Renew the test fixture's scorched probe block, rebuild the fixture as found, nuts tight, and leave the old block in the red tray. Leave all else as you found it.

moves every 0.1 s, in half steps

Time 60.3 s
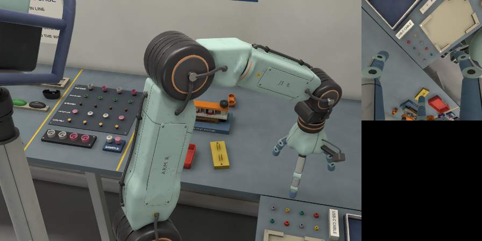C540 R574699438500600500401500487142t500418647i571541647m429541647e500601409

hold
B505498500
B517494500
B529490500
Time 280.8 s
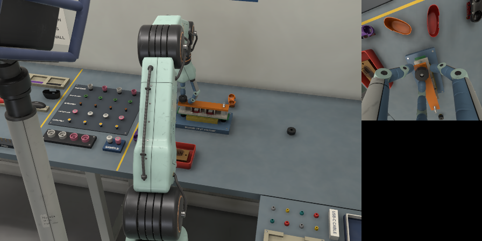C540 R498723545500600500580500560039t500472646i524514646m476514646e489626466

R502500501500384500500
R500500500500386500500
R500500500500384500500
R500500500500384500500
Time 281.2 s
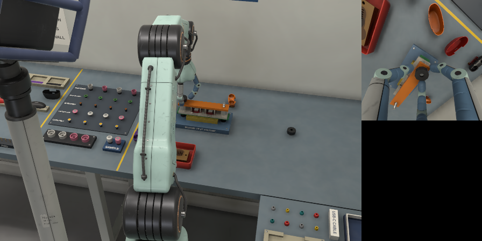C540 R499723545500600500504500600039t500472646i524514646m476514646e489626466

R500500500500384500500
R500500500500386500500
R500500500498384499500
R500500500498384499500
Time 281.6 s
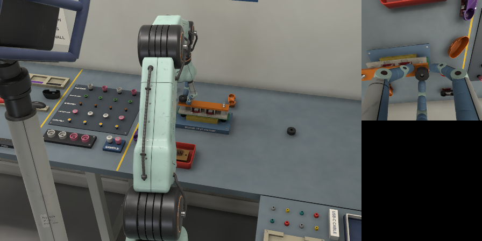C540 R499723545500600500426500567039t500472646i524514646m476514646e489626466

R500500500500384500500
R500500500499384502500
R500500500500386500500
R500500500500386500500
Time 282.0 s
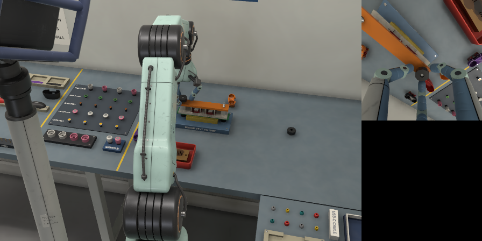C540 R499723545500600500401500485039t500472646i524514646m476514646e489626466

R500500500500386500500
R500500500500384500500
R500500500500384500500
R500500500500392500500
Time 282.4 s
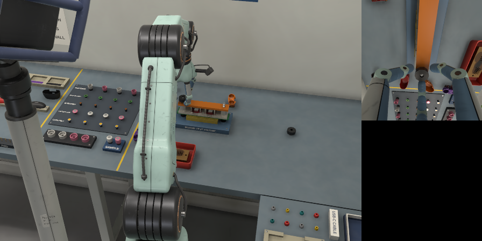C540 R499723545500600500448500415039t500472646i524514646m476514646e489626466

R500500500500434500500
R500500500500476500500
hold
hold
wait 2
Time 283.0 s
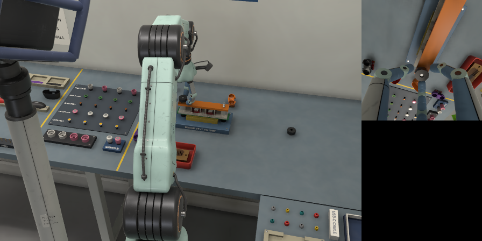C540 R499723545500600500466500406039t500472646i524514646m476514646e489626466

R500502500
hold
hold
hold
R500500500500502500500t500510500i491495500m508495500
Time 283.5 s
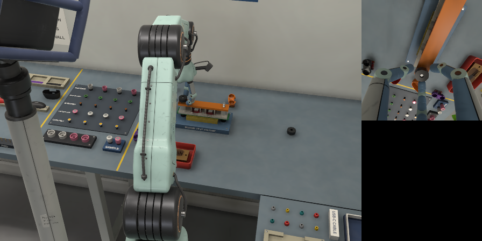C540 R499723545500600500465500406039t500473646i524514646m477514646e489626466

Rt500507498i492495497m509494497
R500500500500504500500t500503500i498498500m503498500
R500500500500508500500i500500501
R500500500500516500500t500512496i486492494m514492493
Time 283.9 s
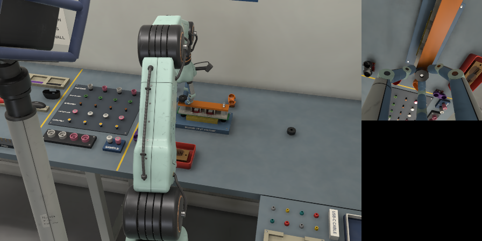C540 R499723545500600500460500408028t500478646i520511646m481511646e489626466

R500500500500530500500t500524488i472484482m528483481
R500500500500562500500t500530482i465480472m536479471
R500498500500594500500t500524486i471483479m529482479
R500498500500606500500t500521488i474485482m526483482
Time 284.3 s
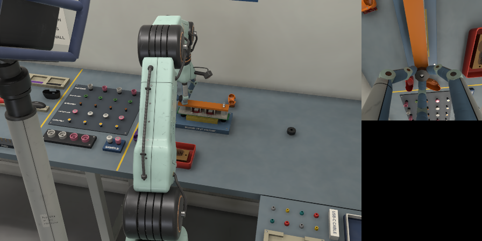C540 R498724545500600500418500442022t500481645i517510645m484510645e489626466

R501498498500608500500t500524486i470483478m528482478
R501498498500608500500t500527484i467481475m531480475
R500498500500608500500t500528483i466480473m533479473
R500498500500608500500m533480473
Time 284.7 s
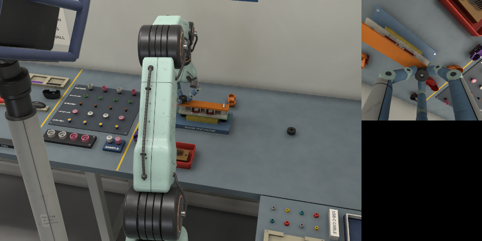C540 R499724545500600500402500520022t500481645i517510645m484510645e489626466

R500498500500610500500
R501498498500610500500
R501498498500608500500
R500498500500608500500
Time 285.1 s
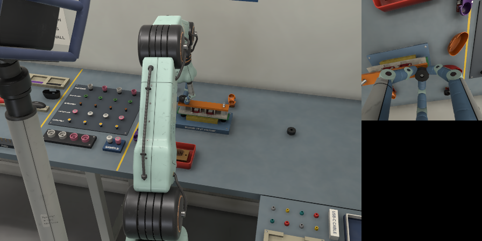C540 R499724545500600500449500586022t500481645i517510645m484510645e489626466

R500498500500608500500
R500498500500608500500t500526484i469481475m530481476
R500498500500606500500t500521489i474485483m524484484
R500498500501600498500t500520490i475486484m522484485
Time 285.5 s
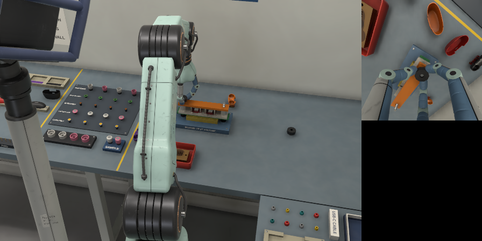C540 R499724545500600500527500596022t500481645i519506645m487513645e489626466

R500498500501590498500i473490484m520480484
R500498500500582500500t500522488i470491482m521478483
R500498500500574500500t500524486i467490479m524476479
R500498500500566500500t500527484i464489475m526474476
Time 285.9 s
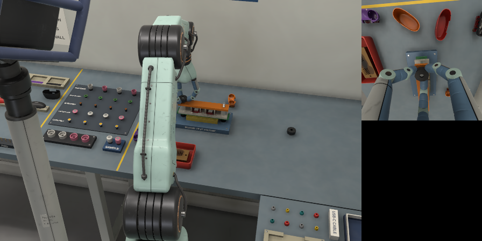C540 R499724545500600500576500565022t500481645i519505645m487514645e489626466

R500498500500562500500t500528482i462489473m527472473
R500498500500556500500
R500498500501554498500i462491473m526470473
R500498500502552499500
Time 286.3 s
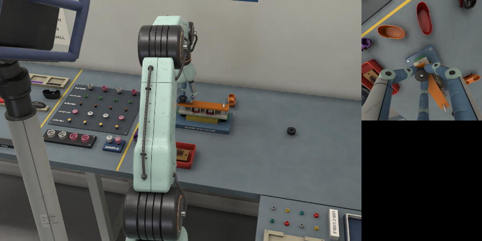C540 R498724545500600500596500528022t500481645i518504644m488515644e489626467

R500498500502548501500
R502498501500546500500t501528483i461493474m525467473
R502498501500544500500
R500498500500542500500t501528483i461495474m523465472
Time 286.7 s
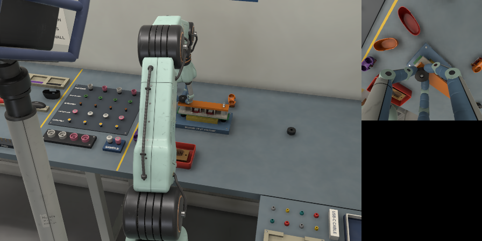C540 R498724545500600500600500495022t500481645i519503644m489516644e489626466

R502498501500540500500
R502498501500526500500t501528483i460497474m522463472
hold
Rt501528483i460499475m522462472
Rt501528483m521461471
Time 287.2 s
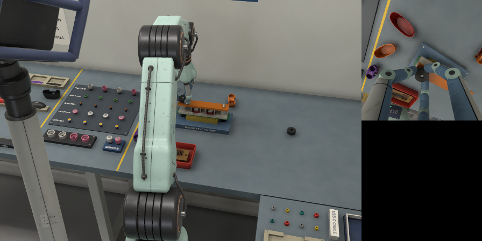C540 R498724545500600500598500481022t500481645i518503644m489516644e489626466

R500498500501500498500t501522488i467498481m520468478
R500498500501490498500t500508497i489498496m509489495
R500498500500478500500t500499500i501500500m499500500
R502498501500472500500t500497500i502502500m497502500
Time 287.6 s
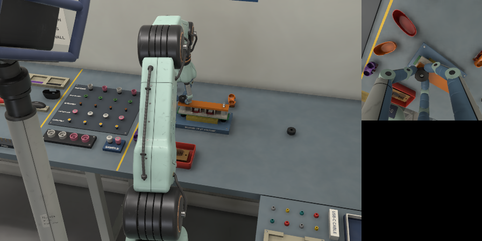C540 R498724545500600500600500491024t500480645i520504645m488516645e489626466

R502500501500474500500t500495500i503503500m496502500
R500500500500484500500t500489500i509509500m488503500
Rt500489501i508510501m488501501
Rt500493501m490499501
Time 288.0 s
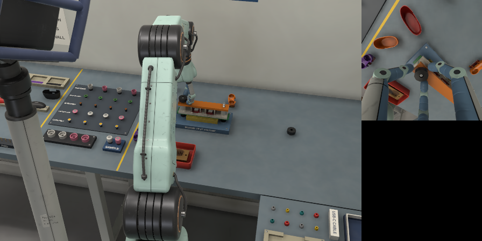C540 R499723545500600500600500504042t500470646i526511645m478518645e489626466

Rt500498501i502505501m494498501
R500496500t500504501i497501501m500497501
R500474500t500510497i487494496m512492496
R505452497500498500500t500503500i497499500m502498500
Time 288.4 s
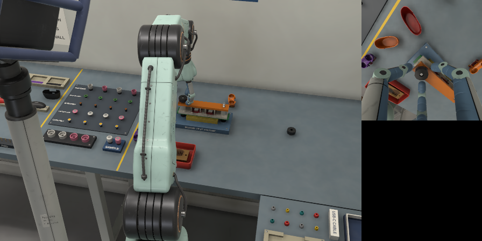C540 R499721545500600500600500504040t500471646i525514646m476515646e489625466

R527452491500486500500t500513495i484491493m515490493
R555462488500470500500t500497501i504503502m495502502
R581480482500452500500
R599494479500438500500t500493503
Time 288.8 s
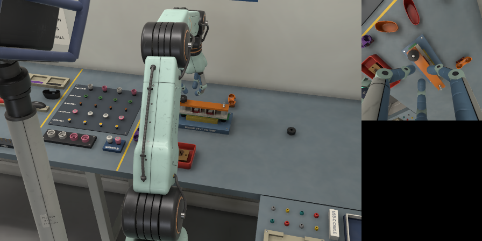C540 R510713543500600501597500526033t500474645i521512645m479512645e493622462

R604504476498434499500
R604510476498432499500
R604512476500432500500
R604514476500432500500
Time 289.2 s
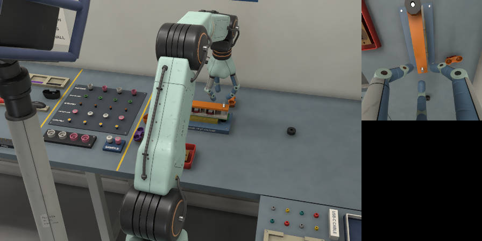C540 R533715538500600500572500570040t500472647i524514646m475514646e503623461

R604518476500432500500
R601520477500432500500
R599520477501432498500
R601522477501432498500
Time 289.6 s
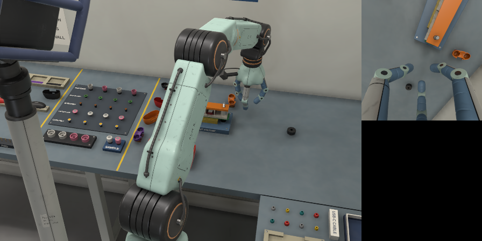C540 R556719533500600500527500596040t500472647i524514646m475514646e514628462

R599524477498432499500
R599526477498432499500
R599528479501432498500
R597530478502434499500
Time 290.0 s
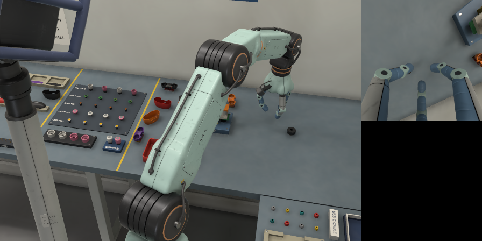C540 R578724528500600500476500597040t500472647i524514646m475514646e526637463

R580532480501446498500
R559534487501462498500
R531530494500480500500
R509522498
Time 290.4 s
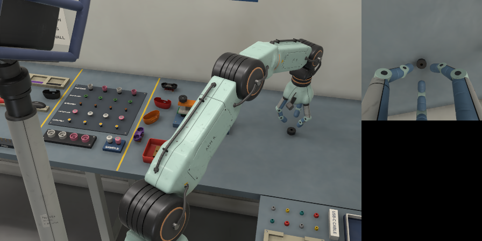C540 R591731525499600500448500586040t500472647i524514646m475514646e535646463

R500512500
R500506500501500498500
hold
hold
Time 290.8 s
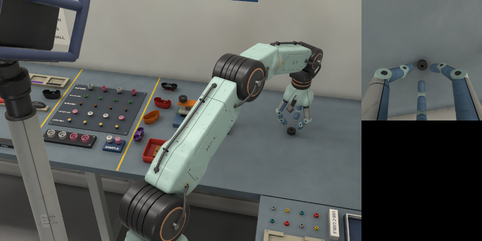C540 R592733525500600500448500585040t500472647i524514646m475514646e535646464

R500512500
R500526500
R500536500
R500538500
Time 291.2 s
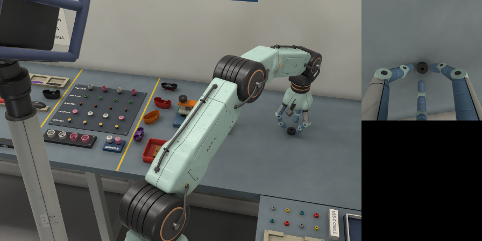C540 R592738525500600500448500585040t500472647i524514646m475514646e535648464

R500532500
R500524500
R500514500
R500506500
